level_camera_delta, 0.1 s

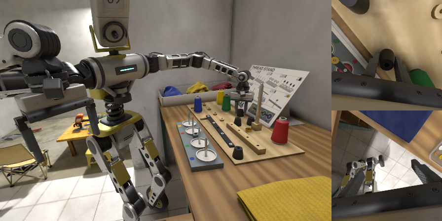R -233 170 305, 0 100 0, -61 0 -79, 110. L 409 373 852, 0 100 0, -80 0 61, 35. Base. Camera 1208, -3 35 93, 100 9 0

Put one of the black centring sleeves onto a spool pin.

L499488499500500500490 B500500500
